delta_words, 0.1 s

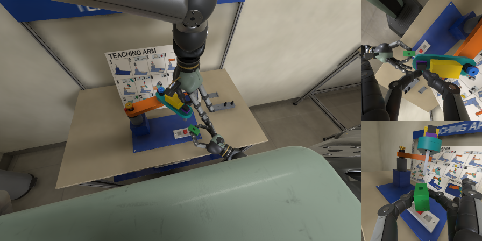R 68 546 263, -80 -1 60, 59 -21 78, 20, tips 0 -19 145, 23 87 141, 0 18 146, -23 78 145. L 18 370 301, -1 100 -1, -76 0 65, 0, tips 0 11 145, 23 -102 130, 0 -7 147, -23 -100 131. Base. Camera 1488, 0 86 51, 100 0 0

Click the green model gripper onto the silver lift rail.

R left 17 down 5 away 13 tipnear 9 cw 2 tipleft 7 close 15t500520491i500500500m500468484r500500500 L right 0 tipaway 0t500496500i500500501m500502500r500497498 B500500500
